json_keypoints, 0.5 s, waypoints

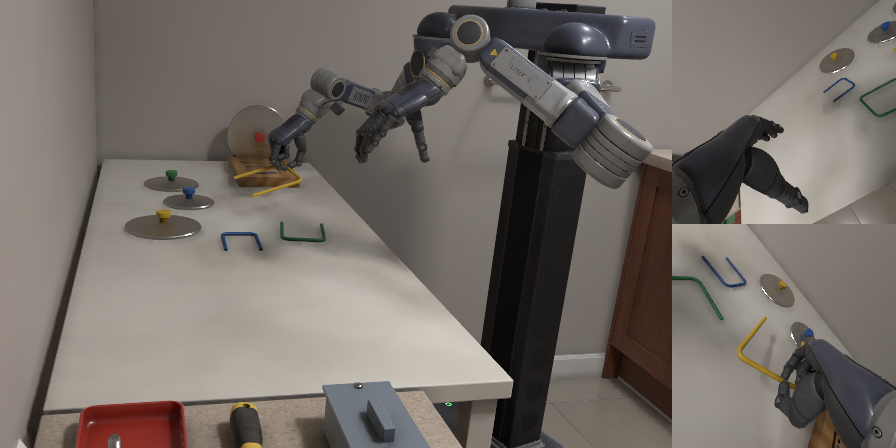R 406 -337 84, -4 -4 -100, 100 0 -4, 0, tips 17 37 105, 19 53 108, 6 44 63, -10 43 56, -22 42 51. L 455 183 237, 0 0 -100, -95 30 0, 96, tips 15 12 123, 21 -106 124, 4 -106 125, -13 -107 122, -28 -104 102. Base. Camera 1179 1227 487, -49 -82 -29, -87 49 7
{"right": {"points": [410.6, -331.9, 203.7, 395.9, -337.2, 84.3, 415.8, -337.2, 83.5], "thumb": [17.0, 37.4, 105.4], "index": [19.5, 53.2, 107.8], "middle": [6.3, 44.4, 62.8], "ring": [-10.1, 43.4, 55.7], "little": [-22.1, 41.6, 50.7]}, "left": {"points": [454.5, 182.0, 357.2, 399.2, 199.9, 237.3, 509.8, 165.2, 237.1], "thumb": [15.0, 12.0, 123.1], "index": [21.1, -105.7, 124.2], "middle": [4.0, -106.2, 125.3], "ring": [-12.5, -106.9, 121.5], "little": [-28.1, -104.4, 102.2]}, "base": [0.0, 0.0, 0.000]}

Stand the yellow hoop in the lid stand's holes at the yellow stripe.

{"right": {"points": [432.9, -404.2, 271.0, 381.5, -449.6, 172.0, 398.6, -444.7, 162.9], "thumb": [19.9, 53.8, 94.9], "index": [22.3, 36.4, 95.2], "middle": [6.3, 44.4, 62.7], "ring": [-10.4, 42.8, 56.0], "little": [-21.7, 41.5, 50.7]}, "left": {"points": [454.6, 181.8, 357.2, 399.2, 199.7, 237.3, 509.9, 165.0, 237.1]}, "base": [0.0, -0.1, 0.000]}
